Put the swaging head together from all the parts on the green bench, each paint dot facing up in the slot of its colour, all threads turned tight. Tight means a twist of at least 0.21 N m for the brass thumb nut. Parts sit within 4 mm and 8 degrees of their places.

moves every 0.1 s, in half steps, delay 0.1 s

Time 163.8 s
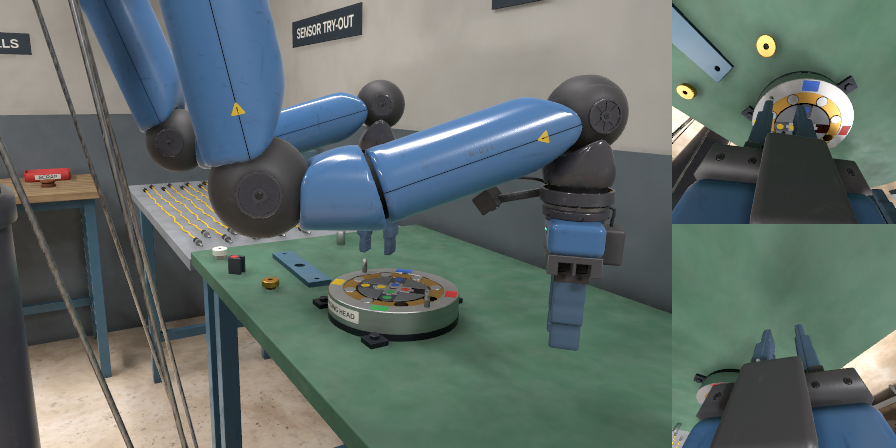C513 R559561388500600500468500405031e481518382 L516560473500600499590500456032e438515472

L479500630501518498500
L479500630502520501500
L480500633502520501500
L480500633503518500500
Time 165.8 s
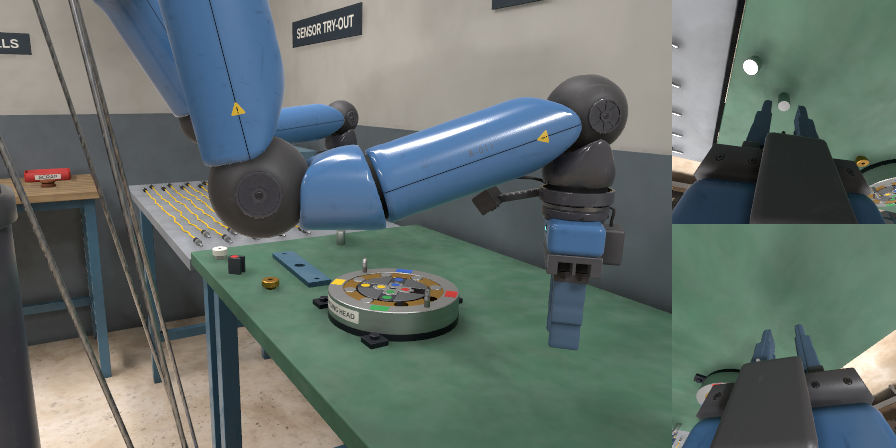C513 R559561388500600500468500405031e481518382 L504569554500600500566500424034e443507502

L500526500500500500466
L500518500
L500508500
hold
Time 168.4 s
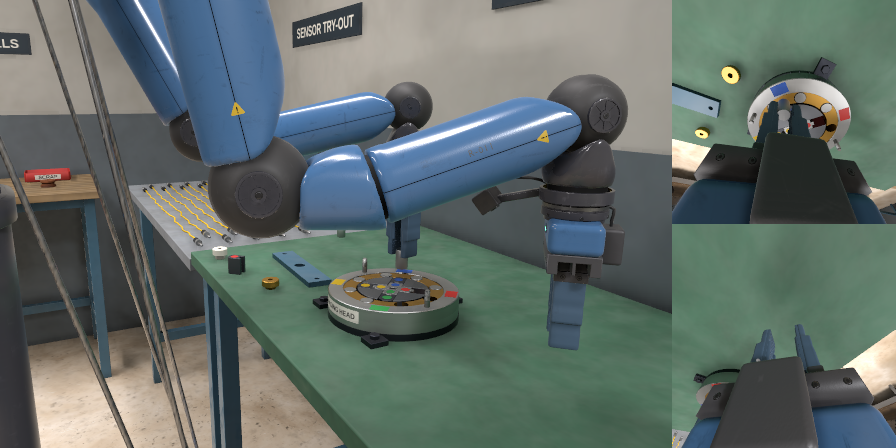C513 R559561388500600500468500405031e481518382 L528560465499600501561501420019e449510469

L528500397498502499500
L518504431
L509508465
L505506488
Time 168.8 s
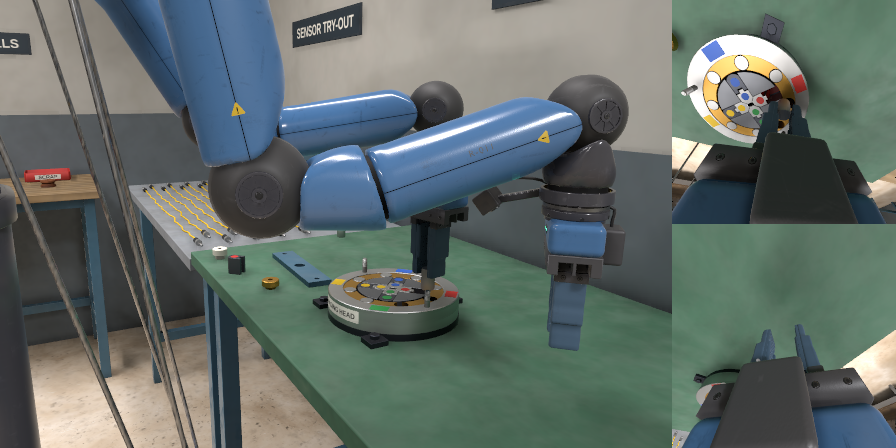C513 R559561388500600500468500405031e481518382 L533561443500600500559500419019e456506461

hold
hold
hold
hold
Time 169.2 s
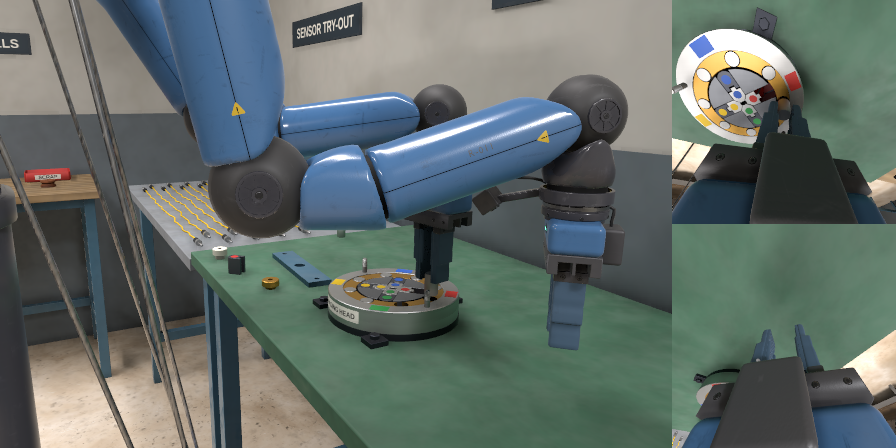C513 R559561388500600500468500405031e481518382 L534562441500600500559500419019e456505460

L498502499
L500508500
L499514502
L500516500
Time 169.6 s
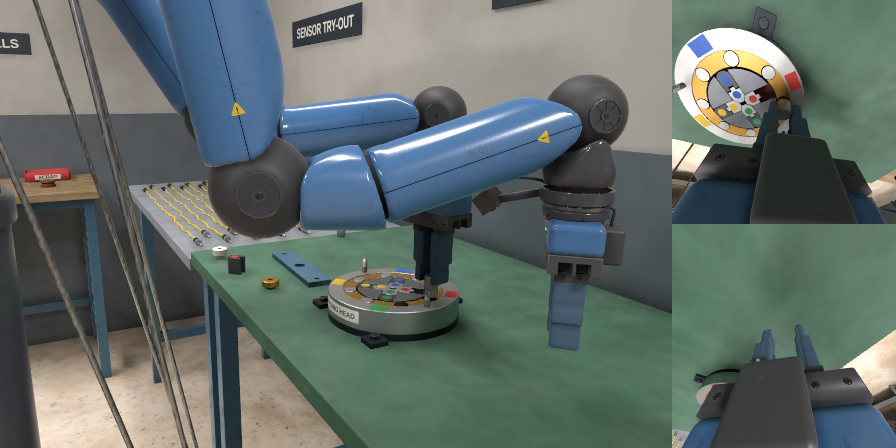C513 R559561388500600500468500405031e481518382 L534563441500600500559500419019e456505460

L500520500
L500520500
L500516500
L500510500
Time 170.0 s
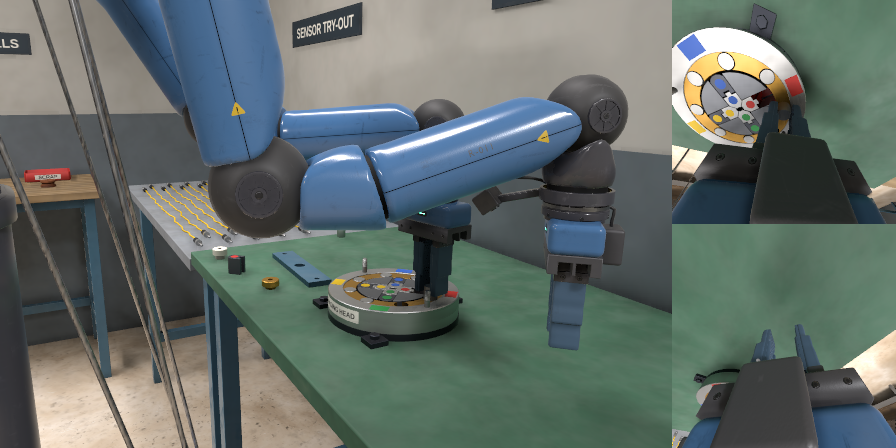C513 R559561388500600500468500405031e481518382 L534567441500600500559500419019e456505460

L500504500
hold
L500500500
hold
L500500500500500500510
hold
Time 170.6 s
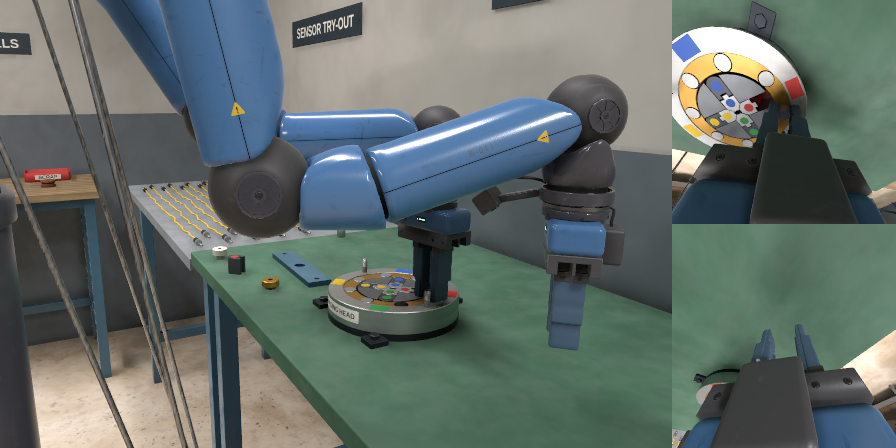C513 R559561388500600500468500405031e481518382 L534569441500600500559500419019e456505460

hold
hold
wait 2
L499498502
L498488506
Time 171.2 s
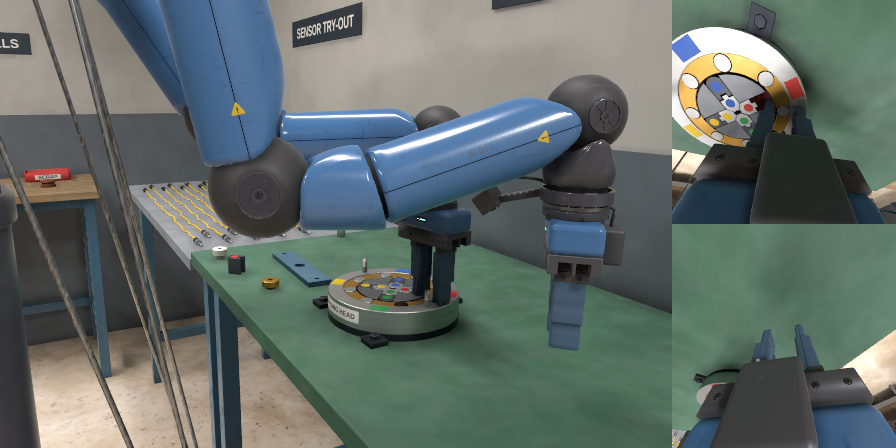C513 R559561388500600500468500405031e481518382 L534569441500600500559500419029e456505460

L497478513
L491482535
L486494559500502500505
L479500588
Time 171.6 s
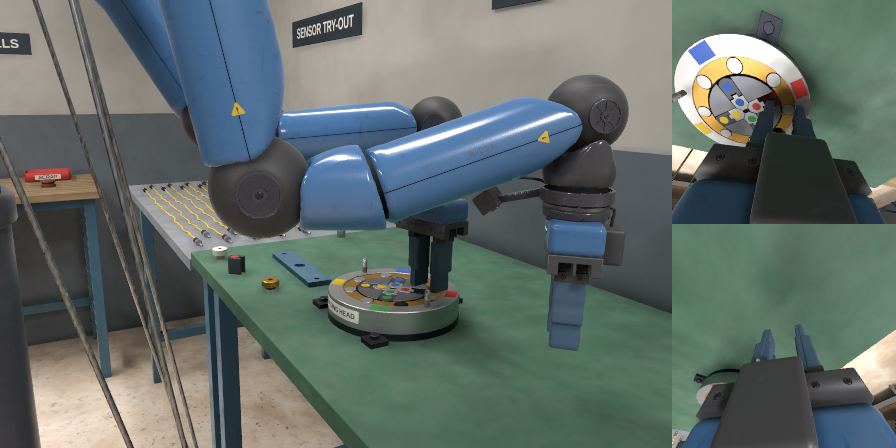C513 R559561388500600500468500405031e481518382 L533565445500600500559500419029e455506462

L474500612500502500500
L470500625
L471500628502502501500
L471500628502504501500
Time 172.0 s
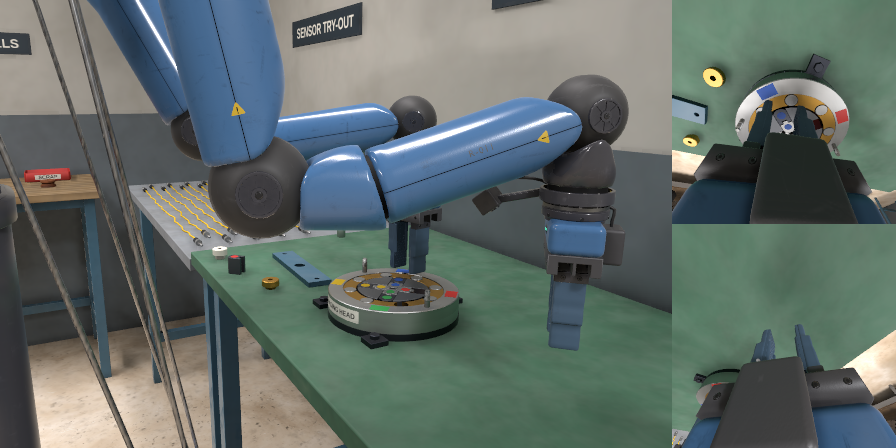C513 R559561388500600500468500405031e481518382 L528565468500600499558499419034e448511471

L469500630
L469500630502502501500
L469500630502502501500
L471500631501504498500
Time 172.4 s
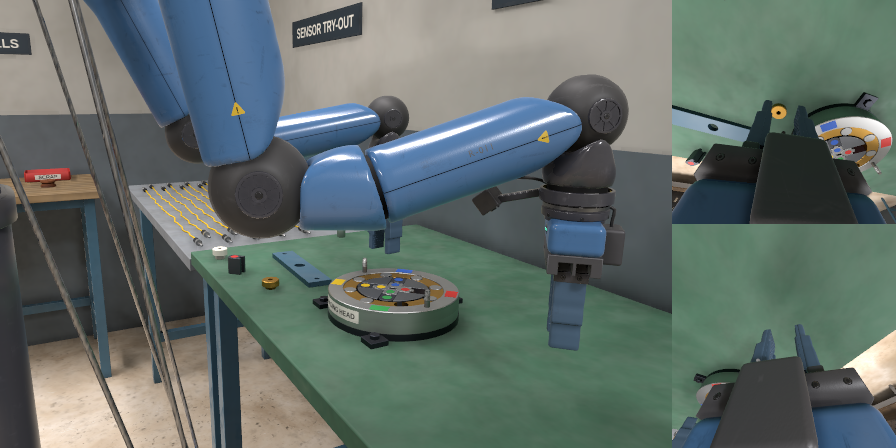C513 R559561388500600500468500405031e481518382 L521566497500600499556500417034e443512480

L471500631
L469500630502502501500
L471498628502502501500
L472498630
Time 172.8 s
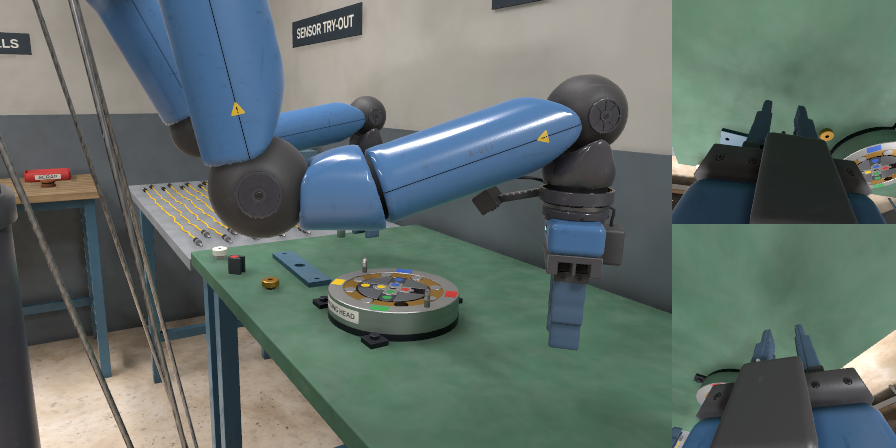C513 R559560388500600500468500405031e481518382 L514566526500600499554499416034e443511490

L472498630503502500500
L472500627502504501500
L473500620
L477498597501502498500
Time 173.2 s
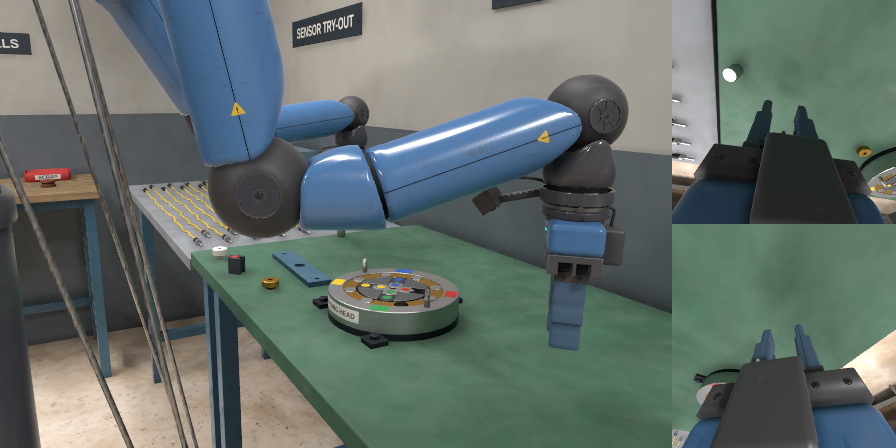C513 R559561388500600500468500405031e481518382 L508566554500600499553500415034e447505503

L484500571
L490504542
L496506520
hold
